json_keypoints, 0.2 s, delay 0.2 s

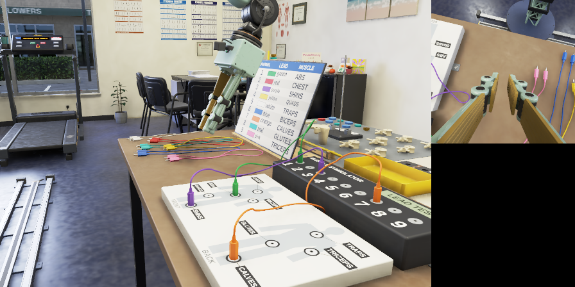R 775 -177 914, -45 -2 -89, -9 100 2, 21. Base. Camera 454 -1122 1117, 33 91 -25, 94 -34 0
{"arm": {"points": [829.3, -174.2, 1021.4, 776.9, -196.8, 914.0, 773.3, -156.3, 914.9]}, "base": [0.0, 0.0, 0.000]}

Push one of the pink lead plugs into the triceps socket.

{"arm": {"points": [828.2, -109.4, 968.1, 742.6, -134.6, 884.9, 740.5, -90.5, 885.5]}, "base": [-0.1, -0.2, 0.000]}
